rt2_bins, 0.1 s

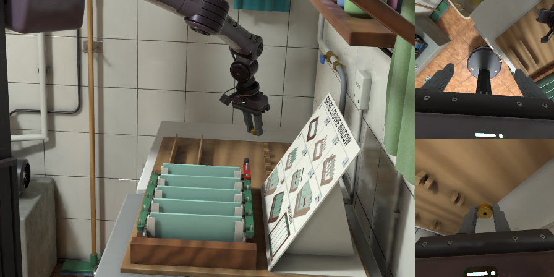R 638 -252 61, 30 0 -95, 0 100 0, 28. L 483 36 478, 0 0 -100, 0 -100 0, 110. Base. Camera -783 -1547 669, 65 69 -32, 73 -68 4

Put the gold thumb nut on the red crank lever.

0 121 122 145 128 128 137 255 128 128 128 128 128 128 0 128 128 128
